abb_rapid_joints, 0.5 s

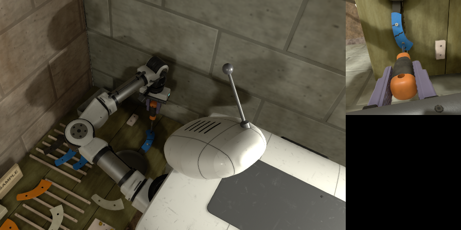R joints 0 102 77 104 -104 -100 -27, 524 -384 189, 1 0 -100, 99 17 1, 30. Torso joints 584. Base. Camera 83 434 1237, 26 -60 -76, -87 -49 9
MoveAbsJ [0.3,101.7,77.1,104.0,-103.9,-99.8,-26.5], vmax, fine, tool0;
g_MoveTo 30.2;
Set_torso [584.0];
Set_base [0.0,0.0,0.0];

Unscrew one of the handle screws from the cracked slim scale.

MoveAbsJ [0.2,102.5,77.7,104.2,-104.4,-99.0,38.4], vmax, fine, tool0;
g_MoveTo 21.2;
Set_torso [584.9];
Set_base [0.1,0.0,0.0];
